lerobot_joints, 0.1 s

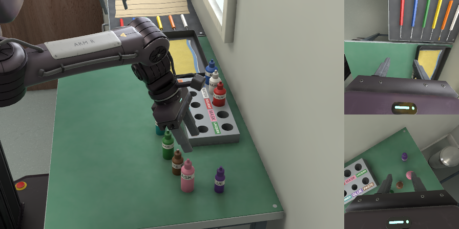R joints 51 68 -63 102 -66 -35 137, 522 -371 934, 39 -18 -90, -42 -91 0, 50. L joints 98 86 -115 128 -66 -17 38, 372 331 950, 21 -1 -98, 98 0 21, 60. Torso joints 803. Base. Camera 383 -1126 1610, 10 78 -62, 99 -13 -1
{"right_j1.pos": 50.9, "right_j2.pos": 67.8, "right_j3.pos": -62.7, "right_j4.pos": 102.4, "right_j5.pos": -65.6, "right_j6.pos": -35.4, "right_j7.pos": 137.1, "right_grip.pos": 46, "left_j1.pos": 98.2, "left_j2.pos": 86.2, "left_j3.pos": -115.4, "left_j4.pos": 127.7, "left_j5.pos": -66.0, "left_j6.pos": -17.4, "left_j7.pos": 38.0, "left_grip.pos": 55, "t1.pos": 803.1, "forward.pos": 0.0, "left.pos": 0.0, "turn_left.pos": 0.0}

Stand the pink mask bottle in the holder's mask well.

{"right_j1.pos": 50.3, "right_j2.pos": 69.4, "right_j3.pos": -64.1, "right_j4.pos": 102.1, "right_j5.pos": -63.6, "right_j6.pos": -35.3, "right_j7.pos": 138.3, "right_grip.pos": 46, "left_j1.pos": 98.3, "left_j2.pos": 86.3, "left_j3.pos": -115.3, "left_j4.pos": 127.8, "left_j5.pos": -66.2, "left_j6.pos": -17.3, "left_j7.pos": 38.1, "left_grip.pos": 55, "t1.pos": 802.3, "forward.pos": -0.1, "left.pos": -0.1, "turn_left.pos": 0.0}
